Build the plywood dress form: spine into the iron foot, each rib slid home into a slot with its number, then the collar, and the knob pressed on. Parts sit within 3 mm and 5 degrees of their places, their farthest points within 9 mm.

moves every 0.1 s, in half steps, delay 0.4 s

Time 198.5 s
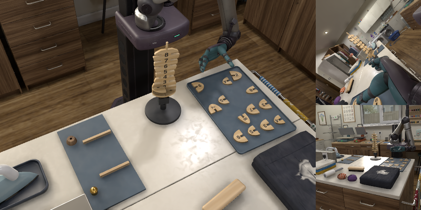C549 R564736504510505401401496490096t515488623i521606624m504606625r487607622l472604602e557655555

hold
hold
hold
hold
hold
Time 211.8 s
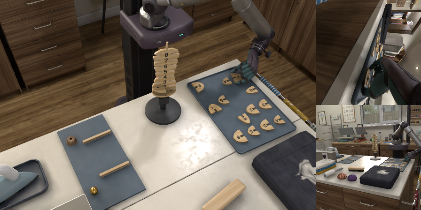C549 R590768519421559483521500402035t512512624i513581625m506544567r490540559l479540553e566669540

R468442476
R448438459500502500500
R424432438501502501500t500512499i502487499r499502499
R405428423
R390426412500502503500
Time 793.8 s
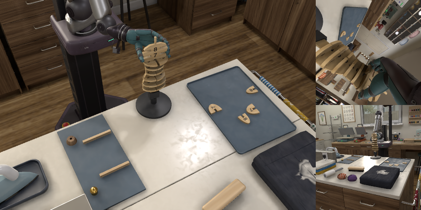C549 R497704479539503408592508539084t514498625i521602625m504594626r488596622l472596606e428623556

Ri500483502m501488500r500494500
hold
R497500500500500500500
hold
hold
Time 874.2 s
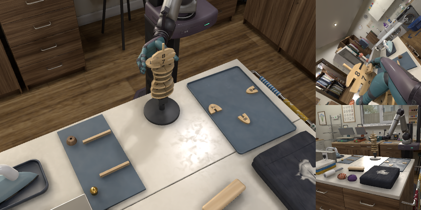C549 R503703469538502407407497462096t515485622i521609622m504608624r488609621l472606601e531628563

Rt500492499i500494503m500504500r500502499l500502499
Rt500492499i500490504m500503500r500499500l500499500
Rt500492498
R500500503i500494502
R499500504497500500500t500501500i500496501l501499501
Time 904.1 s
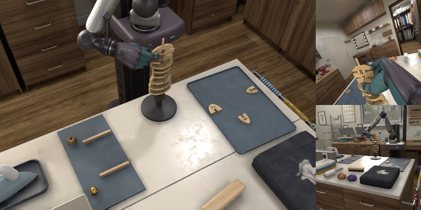C549 R498698474587540530543472414016t516525624i516567625m506545562r490543556l478542551e481631533

hold
hold
hold
hold
Rt496518495
hold
hold
hold
hold
hold
hold
hold
hold
hold
hold
Rt495518495
hold
hold
Rt496518495
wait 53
Rt496517495i502484495
Rt498508498i501492498
R500500500t500499500i500501500
Rt500498500i500502500
Rt500496500i501504500
R499500501t499493500i500508500m500499503r500499502l500499502
Rt499492500m500499506r500499503l500499503
Rt499496500r500498507l501498506
Rm500500506l500499504
R499498501t500495500i500506500m500500506r500500503l500500503
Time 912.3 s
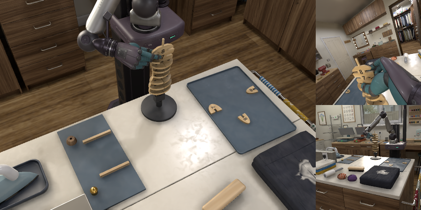C549 R498698474586540530543471414022t516521624i516571625m506545562r490543556l478542551e481631533

R490494499t500483500i500518500m500499504r500500502l500500502
R478488494t500473499i500526499m500499504r500500502
R454478486i500520499r500500502
R432470480500502500500i500511498m500500501r500500502l501500501
R418466475501508499500i500503499
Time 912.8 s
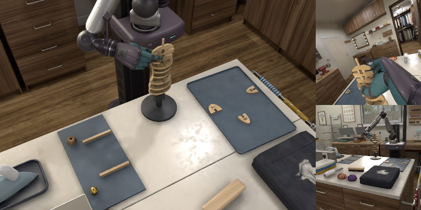C549 R498698474586540530543471415035t515512624i515581625m506544572r490541563l478540557e481631533

R414470474503518497500
R418478478504534496500l500499501
R425488481507550493500
R433498488509564490500
R437506492509572487500
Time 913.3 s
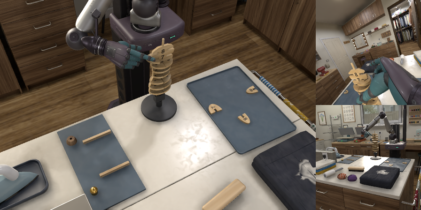C549 R488694471587540529542472414072t515488623i515605623m506543574r490540566l479540559e478632531

R443512495509576484500
R445516496508580483500
R449520497506580481500
R452522500505580480500
R453524501502580477500
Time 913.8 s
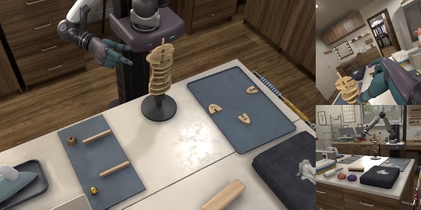C549 R474692466594534498507474404072t515488623i515606623m506543574r490540566l478539560e476631534

R452524503500578476500
R451526504497578473500
R446528506493574472500
R445528507490566472500
R445526510489554474500
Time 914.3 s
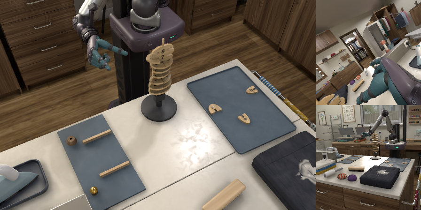C549 R464695463584522451455480413072t515488623i515606623m506543574r490540566l478539560e479627544

R450520511487538478500
R458514511489524482500
R471508509
hold
R495500503497502497500
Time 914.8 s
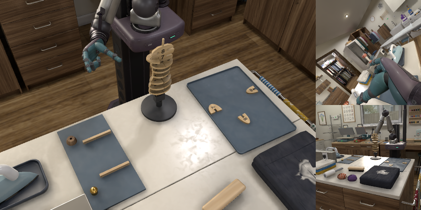C549 R453700463558505418419488442072t515488623i515606623m506543574r490540566l478539560e480626544

hold
hold
hold
hold
hold
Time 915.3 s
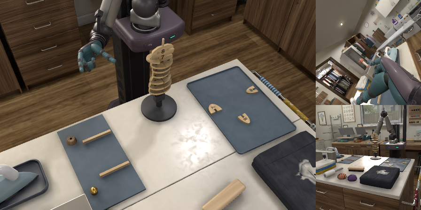C549 R448701464551498414414491449072t515488623i515606623m506543574r490540566l478539560e478628539

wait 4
B500503500
B500511500
B500525500
B500540500
B500553500
B500560500
B500562501
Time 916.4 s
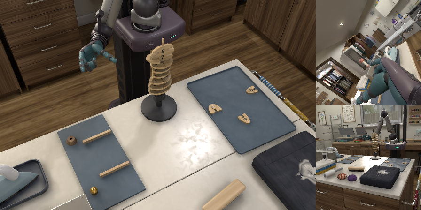C549 R450701464551498414414491449072t515488623i515606623m506543574r490540566l478539560e479628540

R497500500 B500560501
B500554500
B500544500
B500531500
B500516500
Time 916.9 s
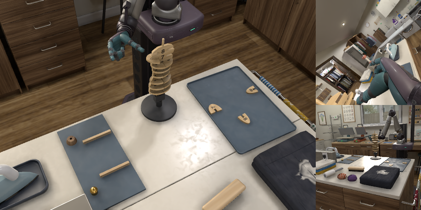C549 R476701480551498414414491449072t515488623i515606623m506543574r490540566l478539560e502628554

hold
hold
hold
hold
hold
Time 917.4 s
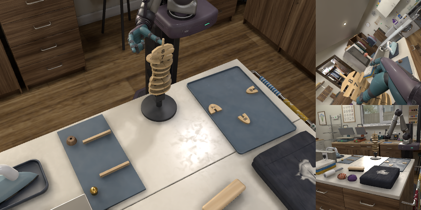C549 R491701489551498414414491449072t515488623i515606623m506543574r490540566l478539560e520628564

hold
hold
hold
hold
hold
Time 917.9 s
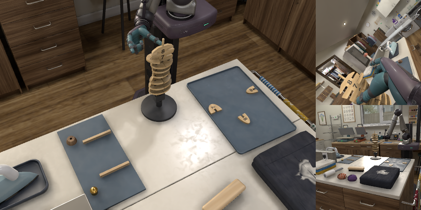C549 R490701488551498414414491449072t515488623i515606623m506543574r490540566l478539560e519628564

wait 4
R508504500499500501500
R518506498497504503500
R532508497501512501500
R538506499506522500500
R538504497508524500500
R531504495507520498500
R519502493
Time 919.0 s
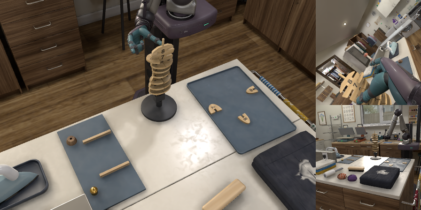C549 R491701488551498414414490449072t515488623i515606623m506543574r490540566l478539560e520629563

hold
R503500497503502500500
hold
hold
R501498501500500500500
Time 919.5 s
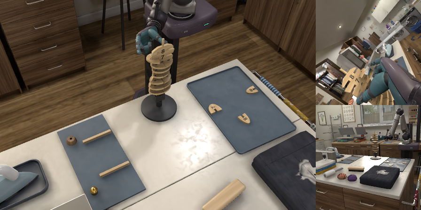C549 R497702487540501408409492460072t515488623i515606623m506543574r490540566l478539560e525626568

hold
hold
hold
R499500501
hold
hold
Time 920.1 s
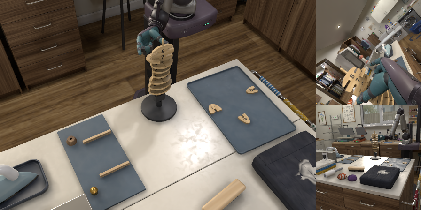C549 R498702486539502408408492461072t515488623i515606623m506543574r490540566l478539560e525626569

hold
Rt500498499i500503499m500501502r500500501
Rt500491496i502511495m499506516r499500509l501499503
Rt500483491i504518490m497536538r497517537l500503524
Rt498481487i505518488m498569534r495556547l495532544
Rt499486488i504511490m499578512r497583527l490574529
Rt500492492i502507493r499565503l491577500
Rr502531492l494548482
Rr502514492l501515488
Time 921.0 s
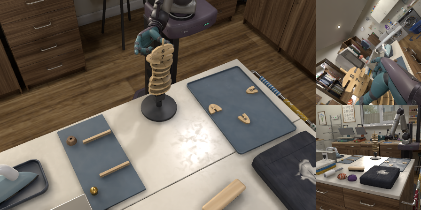C549 R497702486539502408408492461096t515475617i518620616m504564606r489547594l479538577e525626569

Rt501503502i500496503m500497503r501501501l503500500
R501498496t500510509i500488510m500488510r500491508l503490509
R505498488t500512509i500488510
R510498477t500511508i500487509m500488509r500488508l501490508
R517500467t500507504i500490506m500488507r500495503l500496503
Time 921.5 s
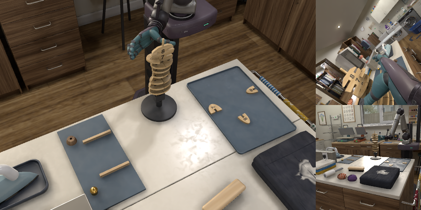C549 R497702486539502408408492461096t515464607i521629607m504630608r488627607l470620589e525626569

R518500459t500505503m500495504r500495503l500497502
R519500458t500504502i500496503m500495503r500496503
R516498461t500506503
R515500468t500502500i500495502m500496501r500498501
R509500478t500499499i500498500m500499500
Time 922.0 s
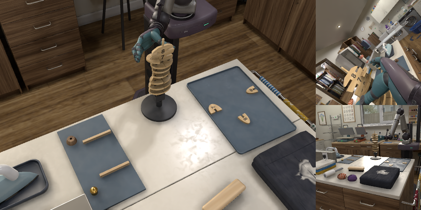C549 R499702483539502408408492461096t515478618i521612621m504612622r487613618l472608600e526626568

R505500488t500504501i500498500m500499500
Rt500514504i500494502m500497501
Rt500500501i500501500m500498501r500498501l500498502
R496498499500500497500t500499501i500503499m500497501r500496501l500496503
R491498498501500496500t500501500i500499500m500499500r500494501l500495503
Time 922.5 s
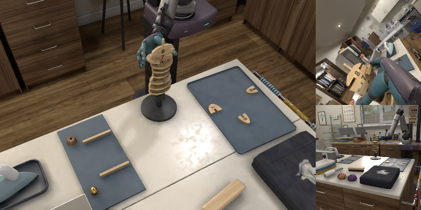C549 R502702476539502408408492461096t515483620i521606624m504608624r488609620l472607600e527627565

R491498498501498496500t500519504i500489504m500495501r500498501l500498501
R496500499501494499500t501532503i500482505m500491501
Rt501532502i500482504m500491501r500497500l500498501
Rt501530503i499480504m500493500r500494500l501497502
Rt500495499i500501500m500507499r500501500l500501500
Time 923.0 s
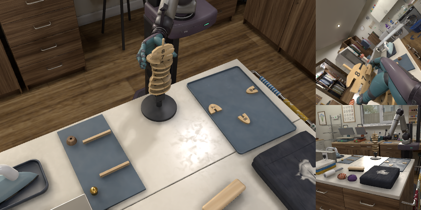C549 R501702475539502408408494461096t515489623i521606624m504605625r488604621l472602603e527628565

Rt499496500i500499500m500506499r500501500l501500500
Ri500498500l501500500
Ri500497500l500499500
R503500500500496500500i500499499r500499500l499500500
R506500500503492500500t500503501i500503499m500497500r500497500l499499501
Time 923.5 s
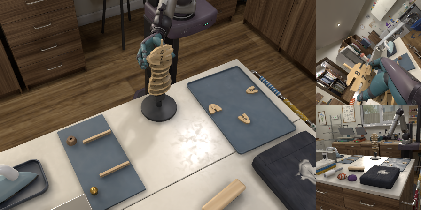C549 R501702475541502409409494459094t515492624i521603625m504599626r488603622l472601604e527628565

Rt500511503i499500500m500498500r500495500l500497502
Rt500523504i500493502m500495501
R503500500500496500500t501534502i500484503m500493500
Rt501537501i500479504m500492500
Rt501533500i499476504m500494500r500499500
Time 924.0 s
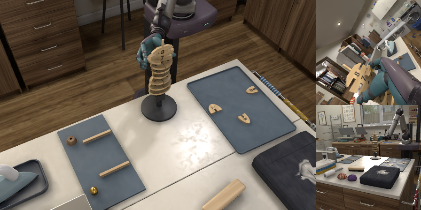C549 R501702475543502410410495457096t515490624i521602625m504599625r488600622l472600605e526628565

Rt500527500r500498500l500499500
R501498499499496501500t500525500i500477504
R504498498500492503500t500528500i500475504
Rt500533500i500474504m500496500
hold
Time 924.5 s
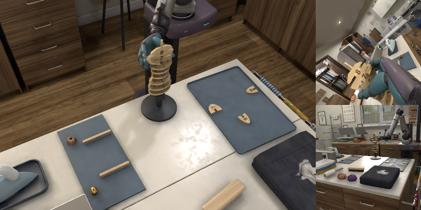C549 R502703475545502411411495455086t516498625i521605624m504593626r488597622l472597606e526627565

R503498500500496500500i500473504
R503498500500496500500
hold
hold
hold
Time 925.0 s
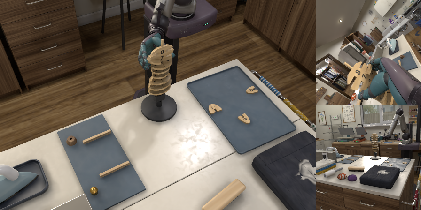C549 R502703475547503412412495453086t515498625i521604625m504592626r488595622l472596606e526628565

Ri499481503m500492500
Rt501532498i499482501m501489499r500499500l500499501
hold
hold
hold
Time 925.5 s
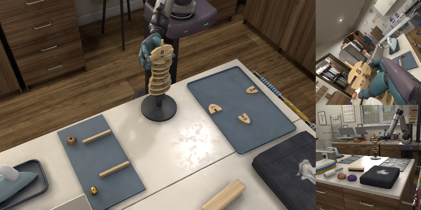C549 R503702475548503412413495452081t515500625i521597627m504594626r488595622l472596606e525627565

hold
hold
hold
R499498499
R497498497
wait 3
Rt500527499i500485502m500492500
Rt500511501i500494501m500497500
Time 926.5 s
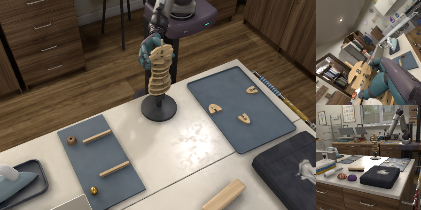C549 R503702475548503413413495451080t515500625i521596626m504594625r488595622l472595607e525627565

Rt500499500i500501500m500501500r500501500l500501500
Rt500497500i500503500m500503500r500503500l500502499
Rt500496500i500504499m500505500r500505500l500504498
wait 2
R500500503r500501500
Rt500498500i500505498m500505500r500505500l499506497
R498500509t501495499i501511496m501507500r500507500l499507496
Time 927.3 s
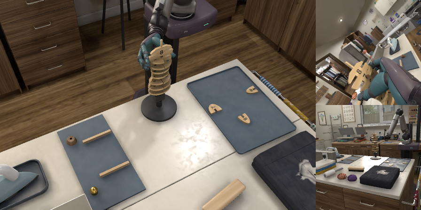C549 R502702475548503413413495452089t515495625i520600626m503598625r488599622l473596607e525628565

R491498519i501513494l500506497
R481498536t500497499i501509496m500503500l500504498
R470496554i500502499
R468498560502504504500
R472496555505510510500t500499500i500501500
R483496543511520518500
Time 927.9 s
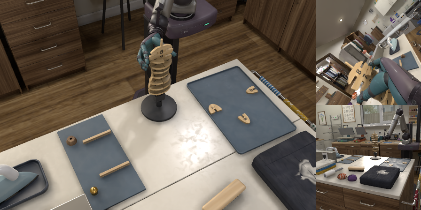C549 R502702475548503413413494451096t515490624i521604625m504605625r488606622l472601604e525627565

R495496533517528526500
R504496525526538537500
R513496522535542542500
R520496520542544543500
R524500521546542541500
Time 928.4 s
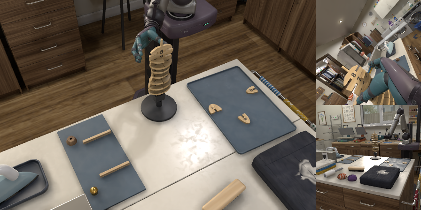C549 R497702485545507411411492455096t515488623i521605625m504606625r488607622l472604602e525625571

R529502521552538538500
R532506521557536535500
R534508522563534532500
R540512525567530530500
R543516527572526527500
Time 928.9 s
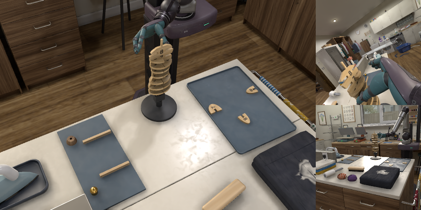C549 R497702489514534407406475477096t515488623i521606624m504607625r488607622l472604602e529622591

R547520529576522523500
R551526530579518520500
R557532532582514517500
R564538531583508513500
R569544527584504508500
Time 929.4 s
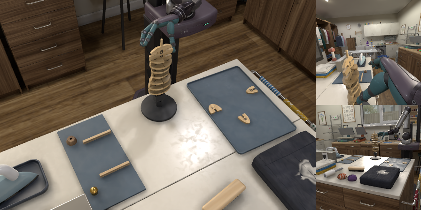C549 R503704493484566427409461485096t515488623i521606624m504607625r488607622l472604602e528622600

R576554520584500505500
R584564514582496504500
R594578501582494504500
R603592485581492503500
R609606466580492504500
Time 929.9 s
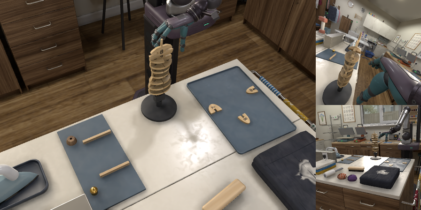C549 R512710500470589465412461475096t515488623i521606624m504607625r488607622l472604602e530622593

R610614446573494506500
R607618429568498508500
R602618414561502509500
R593616406556506510500
R582610399550510510500
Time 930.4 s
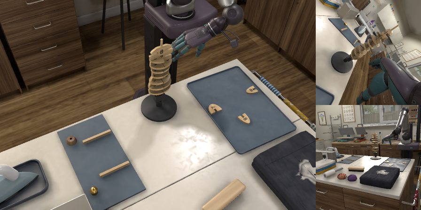C549 R531725502467592520414479454096t515488623i521606624m504607625r488607622l472604602e541627569

R573602401544512510500
R559592408537512509500
R544576424529512507500
R528556447520510505500
R515536468
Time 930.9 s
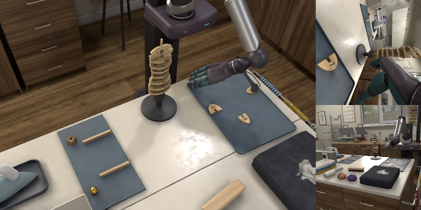C549 R550746487462574556414494450096t515488623i521606624m504607625r488607622l472604602e557654535

R506520484
hold
hold
R497500500500500500500
hold
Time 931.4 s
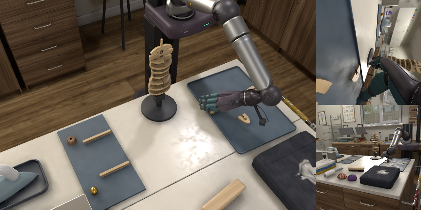C549 R559760473464559572410500455096t515488623i521606624m504607625r488607622l472604602e565686520

R499498501
Rm500499500
Ri499500500m500487501r500494501l500499500
Ri497500500m501457488r500466498l501482506
Ri495500500m502443464r501438473l505452500
Rm502459455r502447452l507439474
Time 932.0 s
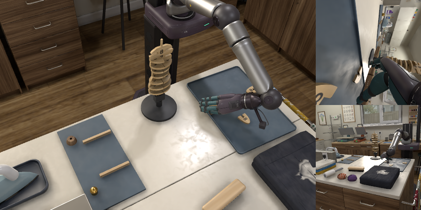C549 R559761472464559573410500456096t515488623i521606624m504607625r488607622l472604602e565689519

Rm502482467r501474451l504459455
Rm501496487r501494475l502486460
Ri499502499m500498493r501499494l500500482
Rr500500498l501500498
Rt500510501i500490501m500500497r500501496l500500498
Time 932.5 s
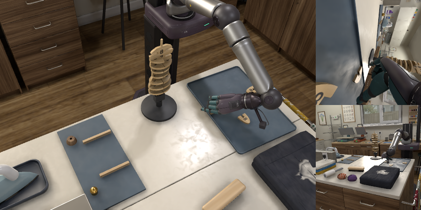C549 R560761472464559572410500456073t515488623i516604624m505548591r489545595l477553600e565689519

Rt500511501i500488501
Rt500514500i500488500
Rt500512500i500490500
Rt500514500i500489500
Rt500514500i500488500
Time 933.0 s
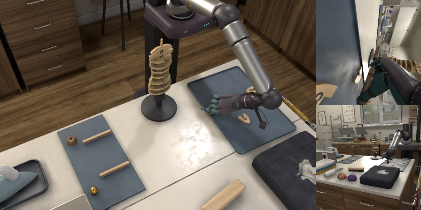C549 R560761472464559572410500456067t515491624i515601625m506543575r490540568l479539562e565689519

Rt500512500i500489500
Rt500510500i500488500
Rt500509500i500487500
Rt500508500i500492500
Rt500509500i500494500
